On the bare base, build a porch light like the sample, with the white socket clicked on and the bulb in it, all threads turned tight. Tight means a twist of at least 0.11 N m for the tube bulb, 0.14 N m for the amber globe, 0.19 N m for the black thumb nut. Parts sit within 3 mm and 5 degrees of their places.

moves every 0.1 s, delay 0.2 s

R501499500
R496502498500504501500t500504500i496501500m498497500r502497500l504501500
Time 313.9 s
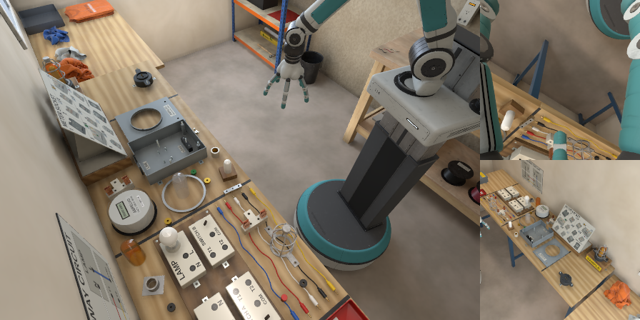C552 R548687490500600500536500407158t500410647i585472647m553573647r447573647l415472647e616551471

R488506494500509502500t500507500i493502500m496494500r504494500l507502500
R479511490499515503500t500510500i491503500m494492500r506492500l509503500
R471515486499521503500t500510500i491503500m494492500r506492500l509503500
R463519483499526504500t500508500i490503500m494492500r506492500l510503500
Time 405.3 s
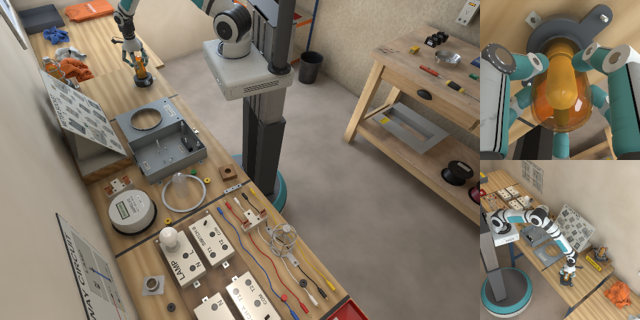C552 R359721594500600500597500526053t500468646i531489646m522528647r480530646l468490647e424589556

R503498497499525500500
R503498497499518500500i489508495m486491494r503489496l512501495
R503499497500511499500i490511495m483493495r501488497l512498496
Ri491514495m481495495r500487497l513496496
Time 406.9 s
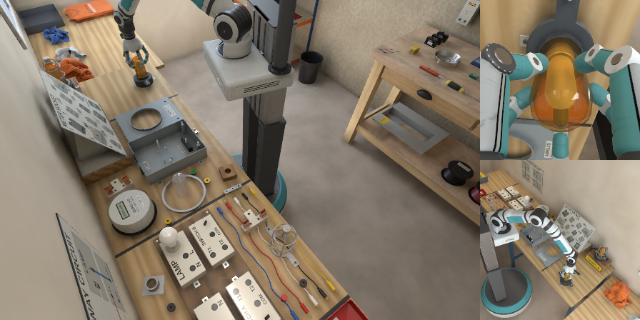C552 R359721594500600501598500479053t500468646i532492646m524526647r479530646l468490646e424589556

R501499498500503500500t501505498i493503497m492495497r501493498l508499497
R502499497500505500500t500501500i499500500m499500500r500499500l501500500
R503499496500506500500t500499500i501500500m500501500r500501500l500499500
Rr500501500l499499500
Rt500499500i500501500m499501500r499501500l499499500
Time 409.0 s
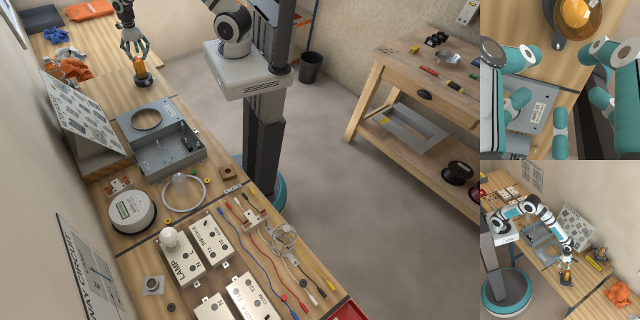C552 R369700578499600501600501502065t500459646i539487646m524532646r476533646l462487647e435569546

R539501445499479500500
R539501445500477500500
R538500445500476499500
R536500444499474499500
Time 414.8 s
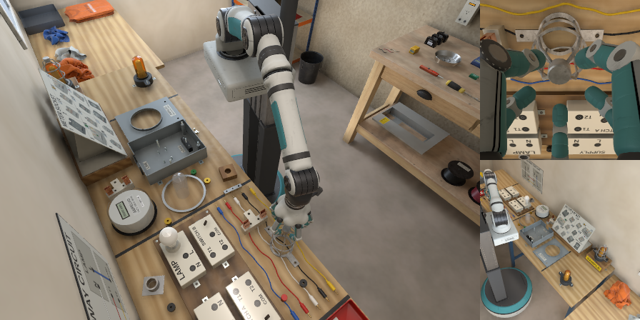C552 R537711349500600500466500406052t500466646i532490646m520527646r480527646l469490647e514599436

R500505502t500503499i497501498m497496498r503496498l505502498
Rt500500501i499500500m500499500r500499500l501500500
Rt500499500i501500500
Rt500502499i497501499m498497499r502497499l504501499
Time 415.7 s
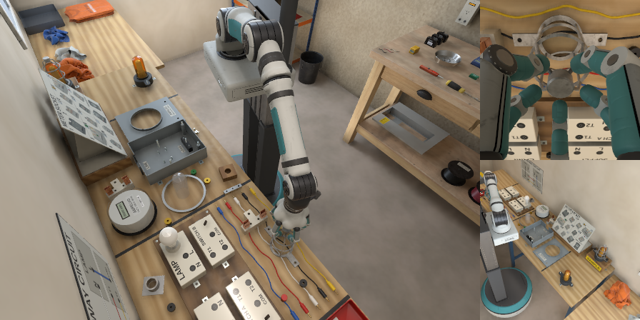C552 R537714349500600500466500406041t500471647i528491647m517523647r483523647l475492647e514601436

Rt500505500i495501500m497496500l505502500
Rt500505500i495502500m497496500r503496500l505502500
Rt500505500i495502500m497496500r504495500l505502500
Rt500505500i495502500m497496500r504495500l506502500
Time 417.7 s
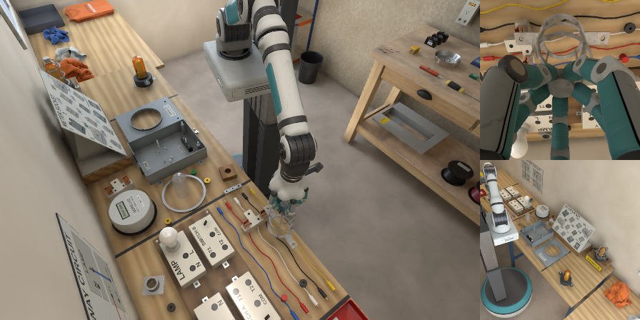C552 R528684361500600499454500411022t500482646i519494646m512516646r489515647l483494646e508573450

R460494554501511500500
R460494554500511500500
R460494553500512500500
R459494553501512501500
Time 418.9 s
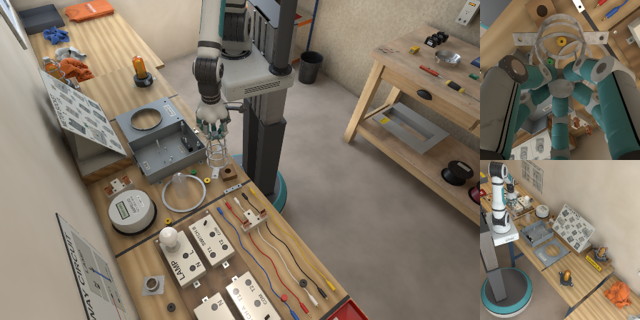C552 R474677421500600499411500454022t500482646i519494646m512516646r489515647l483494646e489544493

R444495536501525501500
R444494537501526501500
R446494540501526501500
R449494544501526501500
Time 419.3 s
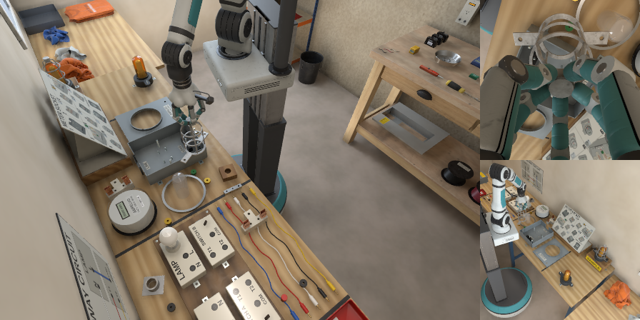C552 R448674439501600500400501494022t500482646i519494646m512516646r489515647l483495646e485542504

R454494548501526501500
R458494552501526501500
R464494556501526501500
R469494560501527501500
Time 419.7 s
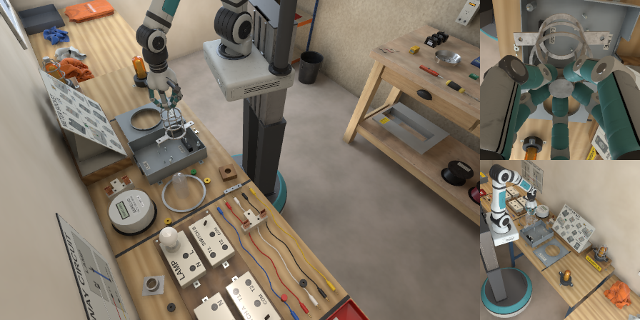C552 R428672459501600500405501532022t500482646i519494646m512516646r489516647l483495646e484541510

R474494562501527501500
R477494563501527501500
R478494564501527501500
R478494564501528501500
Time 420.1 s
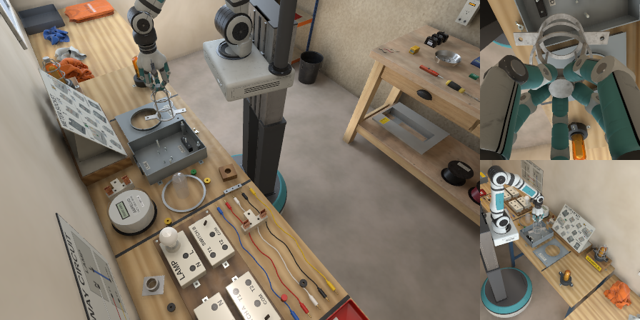C552 R418671482501600499422501562022t500482646i519494646m512516646r489516647l483495646e486541514

R477494564501528500500
R477495564501526500500
R475495564501525500500
R473494563502524500500
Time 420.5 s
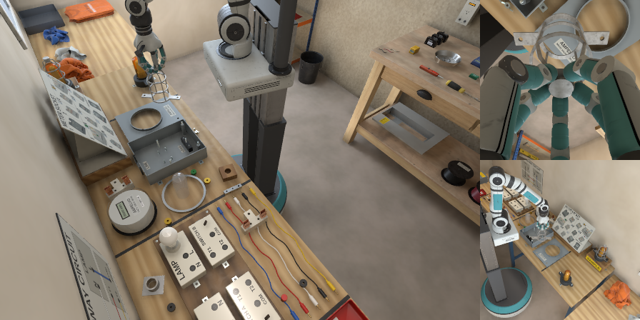C552 R408669512500600499457501591022t500482646i519494646m512516646r489516647l483495646e486541516

R469494561502522500500
R467494560501520501500
R464494558501518501500
R462494557501516500500
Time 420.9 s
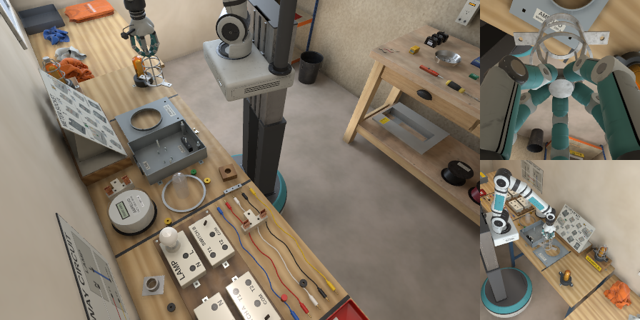C552 R397667535500600499486501599022t500482646i519494646m512516646r489516647l483495646e478542519

R461495556501515500500
R460495555501514500500
R460494554501513501500
R461494553501512501500
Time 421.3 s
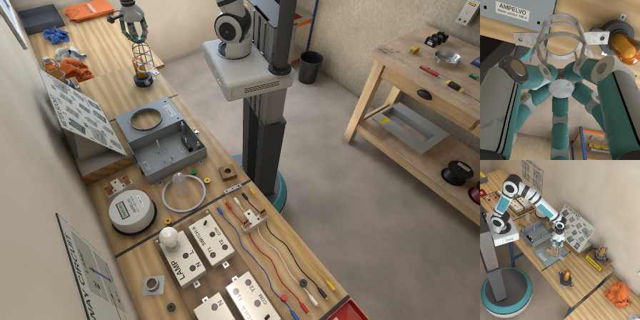C552 R381665559500600499510501599022t500482646i519494646m512516646r489516647l483495646e463546527

R465496549501510501500
R469499544501508500500
R474503537501507500500
R479506529501506501500
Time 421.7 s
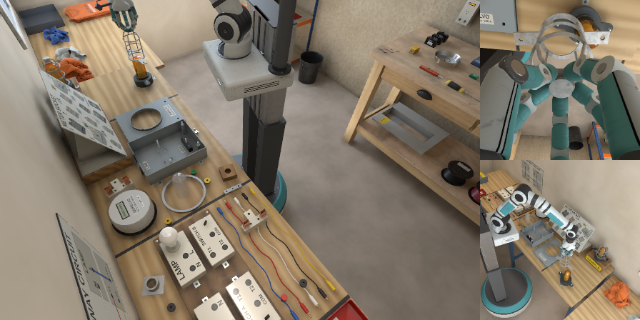C552 R364664583501600500528500596022t500482646i519494646m512516646r489516647l483495646e446558541

R487509518501504501500t500514492i480509488m485482486r513480486
R494509509
R499505503500501501500
R501501501
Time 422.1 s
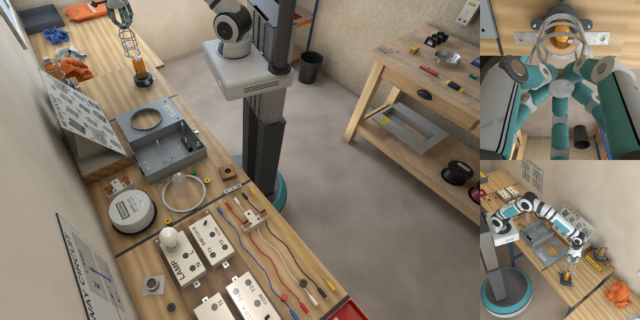C552 R357667592501600500534500594022t500482646i519494646m511516646r489515647l483494646e440564546

hold
hold
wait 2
R502498498
R503497497
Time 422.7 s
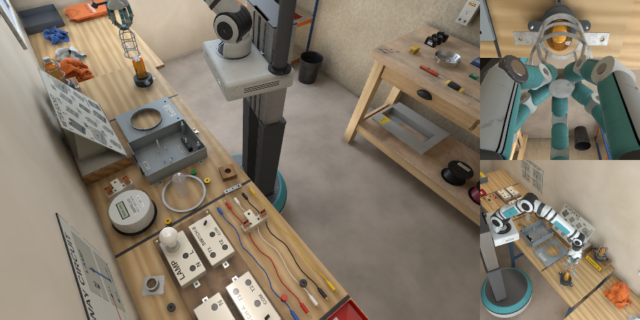C552 R357668593500600500534500594022t500482646i519494646m511516646r489515647l483494646e439566547

hold
hold
R502499499i480508488r514481486l520509487
hold
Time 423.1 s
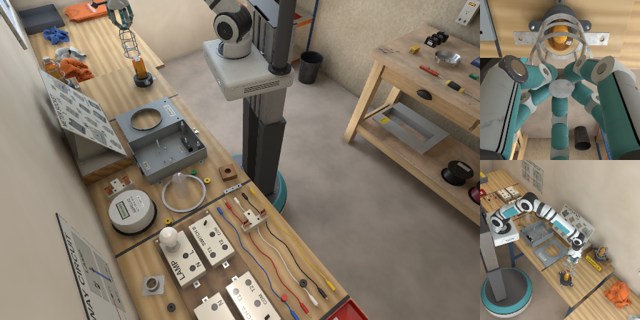C552 R357668592500600500534500594022t500482646i519494646m511516646r489515647l483494646e439565546

R502499500
R504502501
R507505502500499499500
R508507503
R507508503501499499500
R505515501
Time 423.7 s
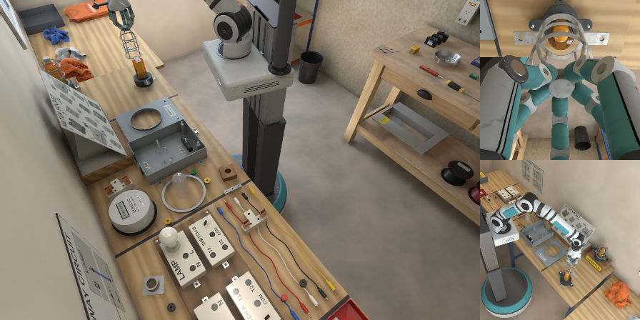C552 R358670593501600500534500594022t500482646i519494646m511516646r489515647l483495646e439565547

R502524499
R501535499
R501540500
R502539500
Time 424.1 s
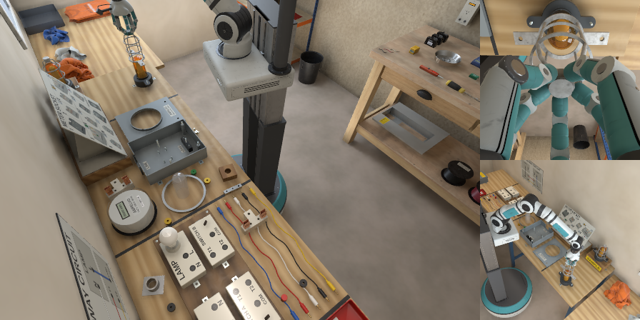C552 R360677593502600501533499594022t500482646i519494646m511516646r489515647l483495646e437567548

R502533499
R502524499
R502516499
R502509499
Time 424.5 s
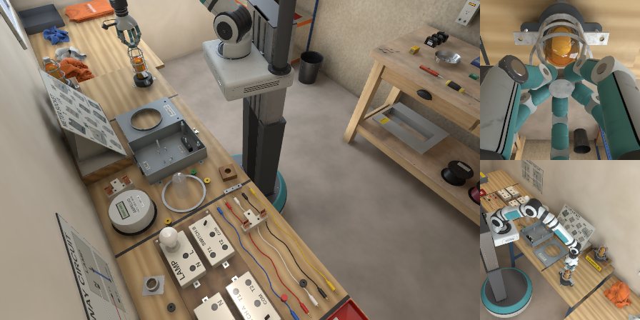C552 R360694593502600501533499594022t500482646i519494646m511516646r489515647l483495646e432574551

R501506499
R501504500
R501504500
R502505500
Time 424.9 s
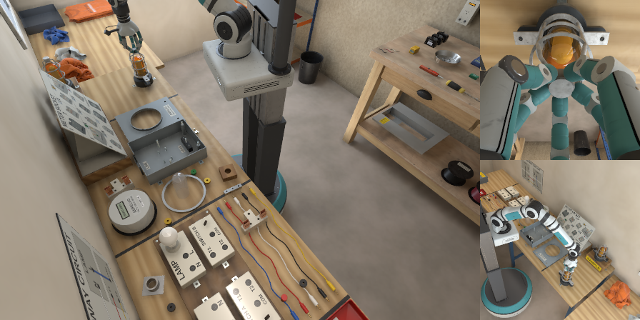C552 R360700593502600501533499594022t500482646i519494646m511516646r489515647l483495646e430577552

R502506499
R501507499
R501506499
R501503499
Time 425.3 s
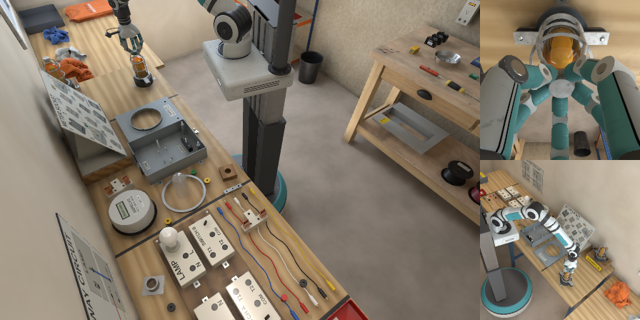C552 R360703594502600501533499594022t500482646i519494646m511516646r489515647l483495646e430578553

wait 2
R501499499
hold
Ri480507488m486481486r515481485l520509487
hold
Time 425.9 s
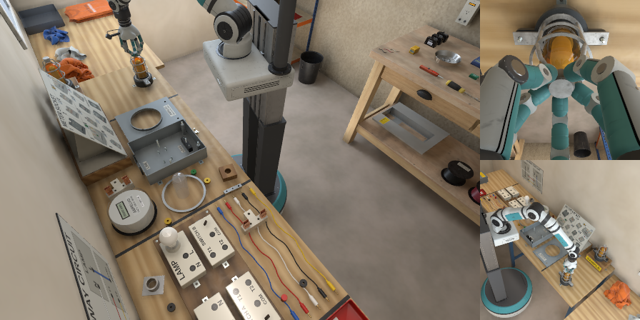C552 R359704593502600501533499594023t500481646i519494646m512516647r489516647l482494647e429579553

Rt500511494i484506491m489484489r512484489l516508490
R502500500t500504498i494502497m495494497r505494497l507503497
Rt500499500i500501500m500501500r499500500l500499500
R502501499i501500500
Rr500501500l499500500
Rt500499499i501500499m500500499r500501499
Rt500497499i502499499m501501499r499502499l497500499
R502499500t500494500i505498500m503504500r497505499l493498499
Rm503504500r497504500l494498500
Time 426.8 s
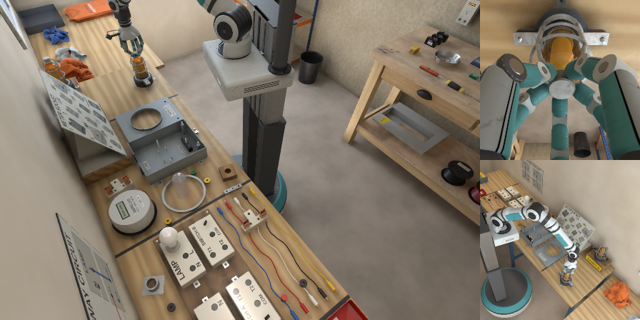C552 R360705593502600501533499594027t500480646i521493646m513518647r487517647l481494647e429579553

Rt500497501i503499501m502502500
R501497499500499500500i500500501
R501489499
R503479497499498500500
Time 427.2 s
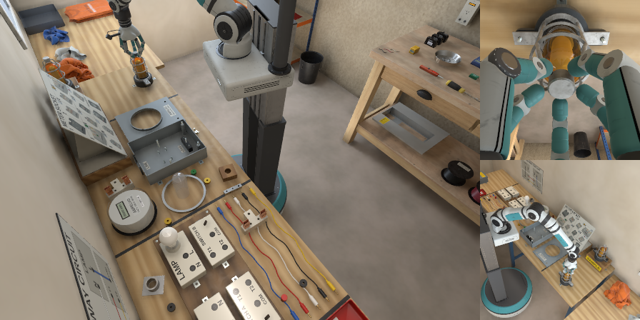C552 R360705593502600501533499594036t500474646i525492646m515521646r485521646l475492646e429579553

R512480483499494500500
R522489466499490500500
R529497452499487500500
R532501445498485500500
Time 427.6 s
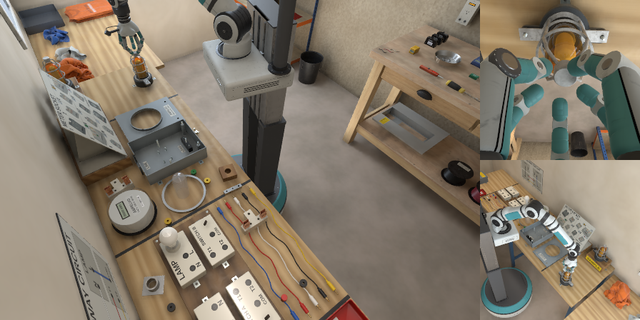C552 R361699591502600500528500596036t500474646i525492647m516521646r484521646l475492647e432575551

R534504442498484500500
R535505442498483500500
R535505442498482501500
R535505443497481501500
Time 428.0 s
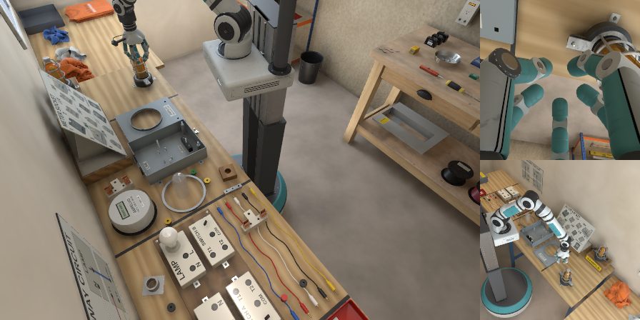C552 R376700565501600498504502600036t500474646i525492647m516521646r484521646l475492647e440561538

R534506442497480500500
R532506442498478500500
R531505441498476501500
R529505440497475502500
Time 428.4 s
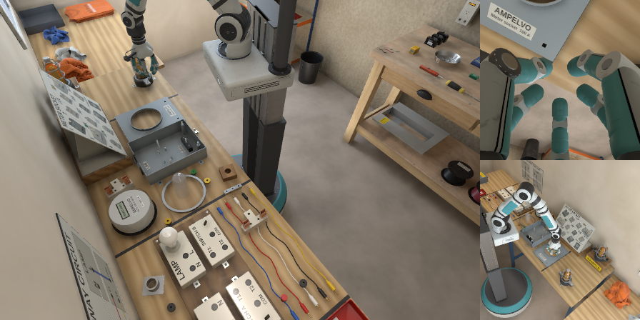C552 R389702543501600496479504598036t500474646i524492647m516521646r484521646l475492647e445556530

R528506439497474502500
R526506439497473501500
R524505439497471502500
R523505438497470502500
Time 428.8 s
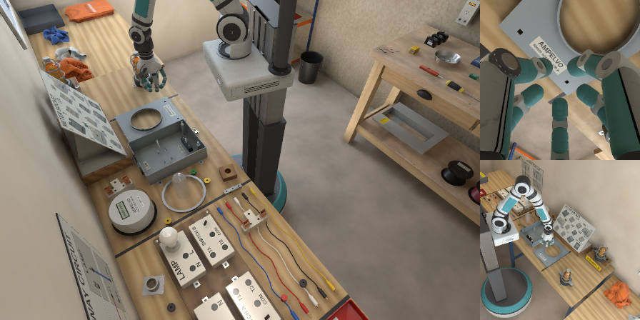C552 R401705517501600494445505583036t500474646i524492647m516521646r484521646l475492647e449552519

R524505438497470502500
R523505438497470502500
R524506438497469503500
R526506438497469503500
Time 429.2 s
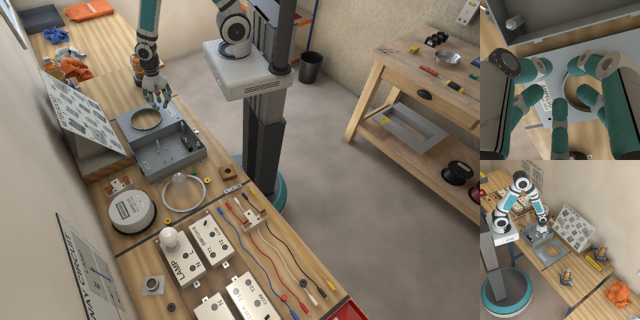C552 R413708487501600492412505546036t500474646i524492647m516521646r484521646l475492647e452552502

R529505440497470503500
R532505442497471503500
R535505444497471503500
R538505445497471503500
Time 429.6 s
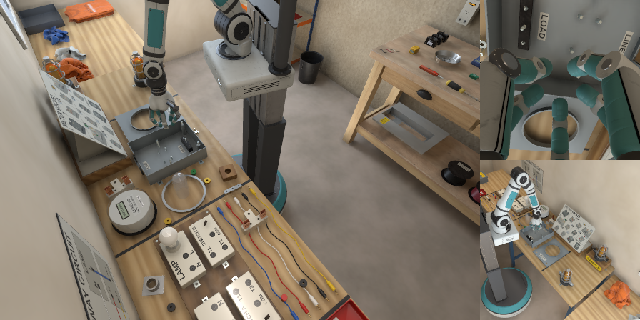C552 R423710464501599490400502508036t500474646i524492647m516521646r484521646l475492647e454553492

R540505447497471503500
R542504448497472503500
R543504448497473503500
R544505449497474503500
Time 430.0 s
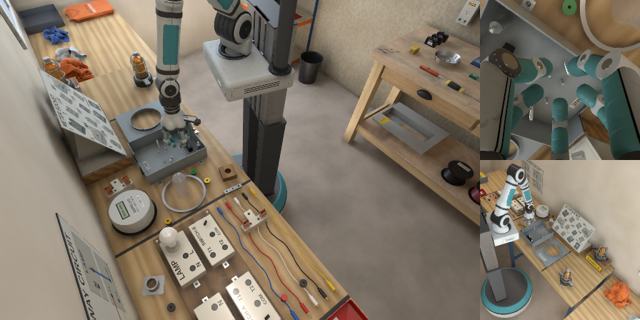C552 R439713440501599488406496465036t500474646i524492647m516521646r484521646l475492647e462556478

R543505448497475503500
R542505447498477503500
R542505446498478503500
R541505446497479503500
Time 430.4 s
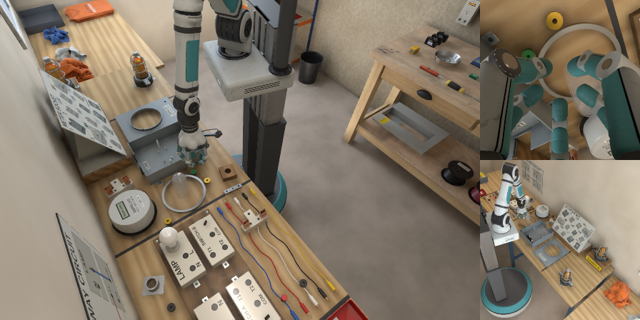C552 R460716415501599485430490429036t500474646i524492647m516521646r484521646l475492647e475562463

R539505445497480503500
R537505445498482503500
R535505444498483503500
R534505443498484503500
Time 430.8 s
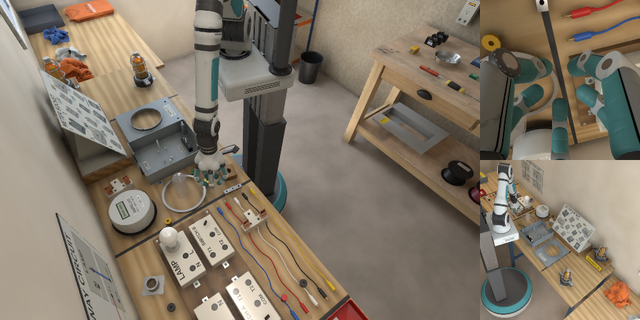C552 R475718395501599483452485413036t500474646i524492647m516521646r484521646l475492647e482567454

R534505443497484502500
R533505444497485502500
R532506446498486503500
R531507449498488503500
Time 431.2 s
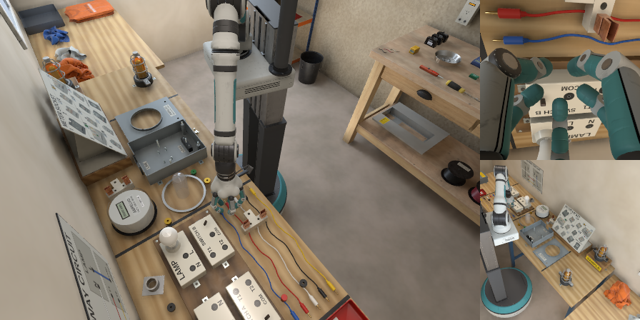C552 R490721370501598481476482405036t500474646i524492647m516521646r484521646l475492647e491578444

R527509456498489502500
R522511464498491501500
R515514475498493501500
R509515484498495501500
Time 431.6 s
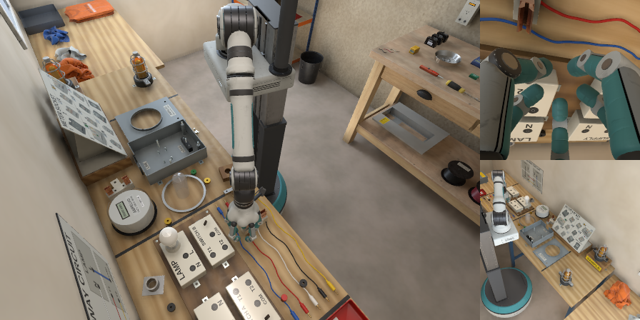C552 R504725345501598479497479402036t500474646i524492647m516521646r484521646l475492647e499598434

R504510493
hold
hold
hold
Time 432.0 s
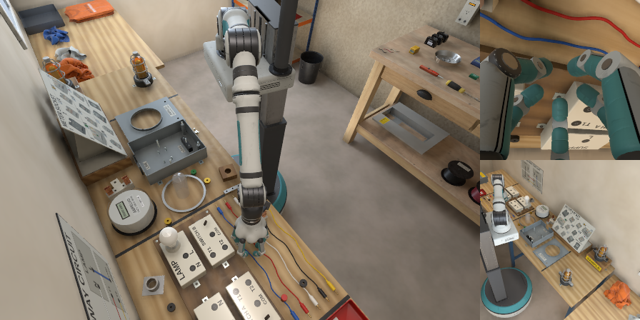C552 R508731339501598478503478403036t500474646i524492647m516521646r484521646l475492647e500604432

hold
hold
R499499502
R498499503
hold
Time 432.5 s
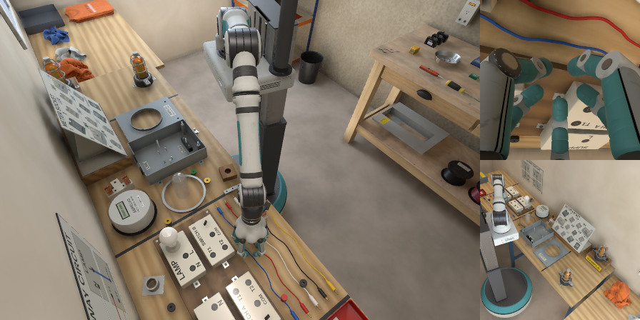C552 R508731339501597478502478403036t500474646i524492647m516521646r484521646l475492647e500604432

hold
hold
B499502500
B495505500
B489511500
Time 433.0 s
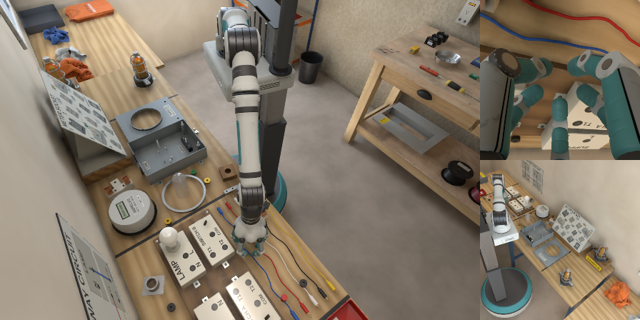C552 R507731339501597477502477403036t500474646i524492647m516521646r484521646l475492647e500604432

B483516500
B479521500
B475525500
B472528500
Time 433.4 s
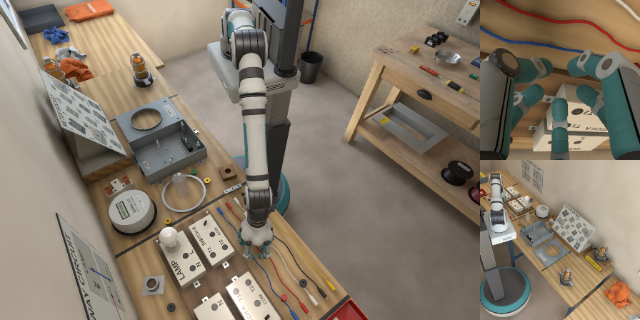C552 R514731336501597478502477403036t500474646i524492647m516521646r484521646l475492647e505604430

B471530500
B470530501
B470530501
B471529500
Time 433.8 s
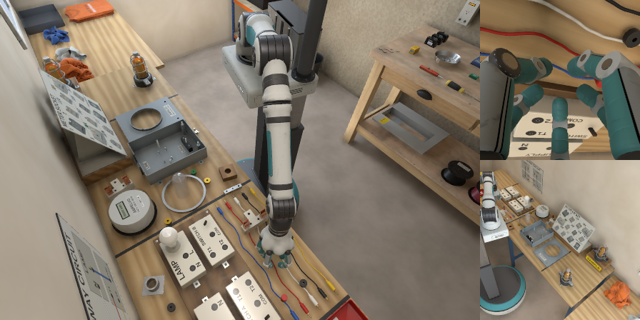C552 R532731328501597478502478403036t500474646i524492647m516521646r484521646l475492647e524604421

B474527500
B477523500
B481519500
B485515500
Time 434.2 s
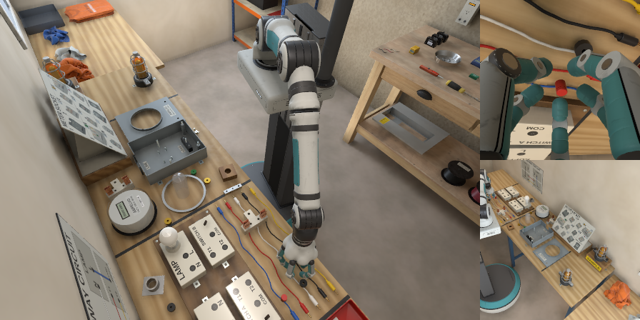C552 R547731321501597478502478403036t500474646i524492647m516521646r484521646l475492647e539604414

B490510500
hold
hold
hold
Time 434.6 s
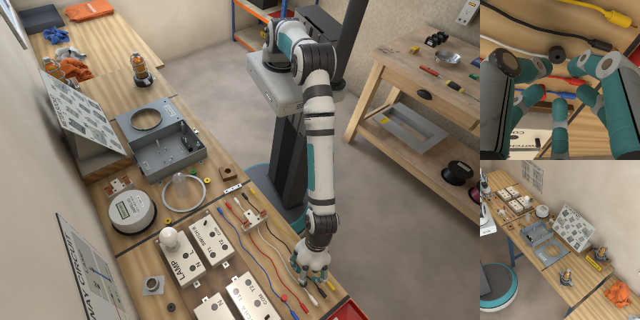C552 R553731319501597478502478403036t500474646i524492647m516521646r484521646l475492647e545604412

hold
hold
hold
hold
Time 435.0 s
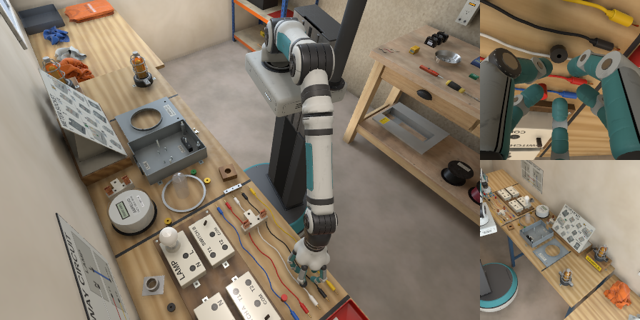C552 R552731319501597478502477403036t500474646i524492647m516521646r484521646l475492647e545604412

hold
R499504502
R498509501
R498511501
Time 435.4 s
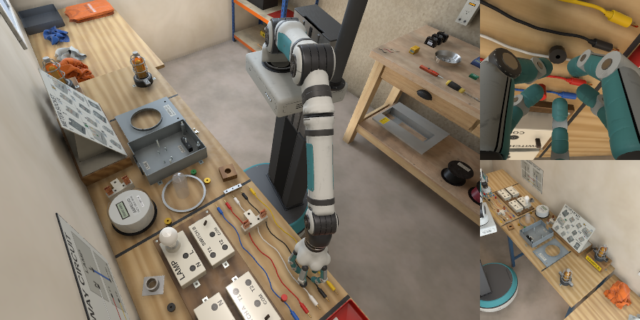C552 R553731319501597477502477403036t500474646i524492647m516521646r484521646l475492647e545604411

R498508501
R499504502
hold
hold
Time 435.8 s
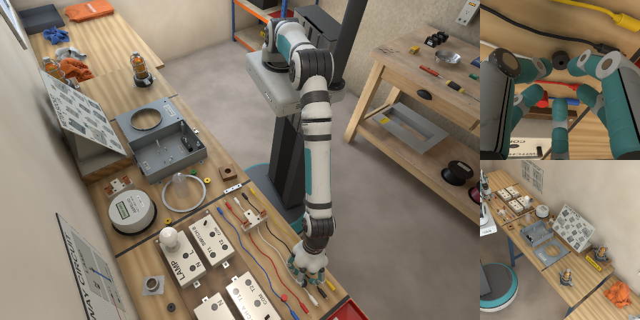C552 R552735319501597478502478403036t500474646i524492647m516521646r484521646l475492647e545607411

R500499501
R500500500
R500505498
R501511496
R502514495
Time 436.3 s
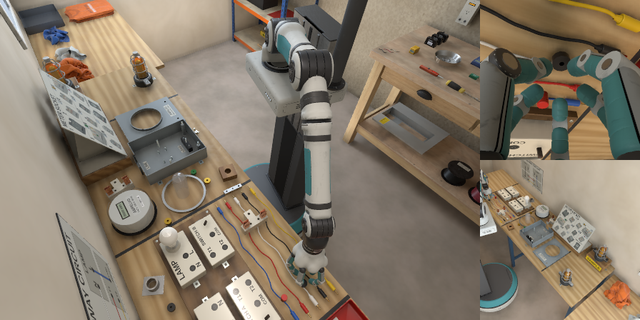C552 R552736319501597477502477403036t500474646i524492647m516521646r484521646l475492647e545608411

R502514495
R501514497
R500514500
R500513501
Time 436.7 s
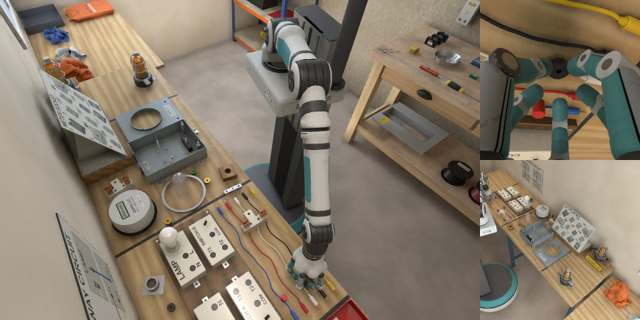C552 R552742316501597478502478403036t500474646i524492647m516521646r484521646l475492647e545617409

R500509501
R500504502
hold
Rt500499501
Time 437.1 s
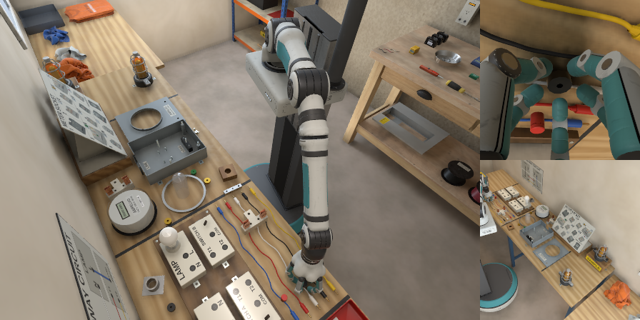C552 R552747316501597478502478403036t500475646i524492647m516521646r484521646l475492647e545620408

R500500501
Rt500500501i498501499m499499500r501499500l502500500
Rt500503500i494502499m497497500r503496500l505501500
Rt500504500i495502500
Rt500504500i496501500m497497500r503496500l505502500
Rt500503501i496501500m498496500r503496500l505502500
Rt500504501i495502500m498496500r503496500l505502500
